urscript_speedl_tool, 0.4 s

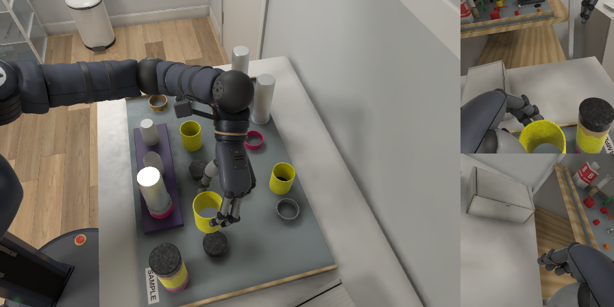R -158 519 -69, 0 100 0, 98 0 -22, 96, tips 15 -12 123, 21 106 124, 4 106 125, -13 107 122, -28 104 102. L -28 548 253, -41 89 -22, -47 1 88, 53, tips 15 -13 125, 24 -81 125, 6 -81 125, -10 -42 57, -22 -42 52. Base. Camera 772, 2 83 56, 100 -2 0

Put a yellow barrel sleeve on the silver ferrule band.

speedl(in_tool([0.000, 0.000, 0.000, 0.00, 0.00, 0.00]), a=5) # right
rq_move(0) # right
set_thumb([0.000, 0.000, 0.000]) # right
set_index([0.000, 0.000, 0.000]) # right
set_middle([0.000, 0.000, 0.000]) # right
set_ring([0.000, 0.000, 0.000]) # right
set_little([0.000, 0.000, 0.000]) # right
speedl(in_tool([0.151, 0.170, -0.064, 0.00, 0.00, 0.00]), a=5) # left
rq_move(152) # left
set_thumb([0.003, -0.002, 0.000]) # left
set_index([0.000, 0.000, 0.000]) # left
set_middle([0.000, 0.000, 0.000]) # left
set_ring([0.001, -0.004, -0.002]) # left
set_little([0.000, 0.000, 0.000]) # left
set_base([0.000, 0.000, 0.000])
